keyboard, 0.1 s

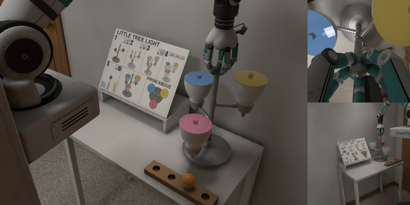R 221 467 907, 0 100 0, -35 0 -94, 22, tips 0 -19 147, 17 -6 146, 14 12 146, -11 17 147, -20 -4 146. Base. Camera 845, 0 55 83, 100 0 0

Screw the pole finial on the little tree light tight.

> index 1 1 0 middle 0 1 0 little -1 0 0
